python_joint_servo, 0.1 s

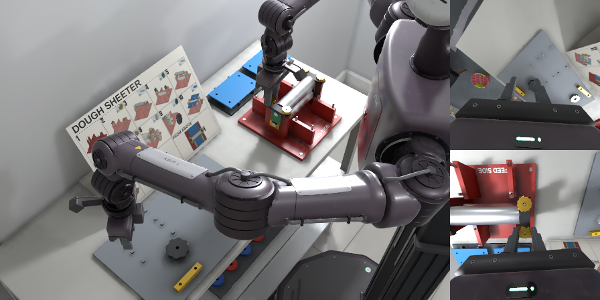R joints 100 74 -114 124 -76 -6 165, 361 -302 144, 0 0 -100, 44 90 0, 26. L joints 100 23 -117 55 -75 20 -46, 626 235 186, 0 0 -100, 19 -98 0, 36. Torso joints 839. Base. Camera 307 768 1206, 11 -62 -77, -98 -17 0
right.servo_j([1.741, 1.292, -1.989, 2.173, -1.328, -0.109, 2.879])
right.gripper.move(0.026)
left.servo_j([1.737, 0.404, -2.040, 0.967, -1.315, 0.348, -0.804])
left.gripper.move(0.036)
torso.move(0.839)
base.move(0.000, 0.000, 0.000)

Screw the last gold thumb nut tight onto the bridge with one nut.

right.servo_j([1.741, 1.292, -1.989, 2.172, -1.328, -0.107, 2.879])
right.gripper.move(0.036)
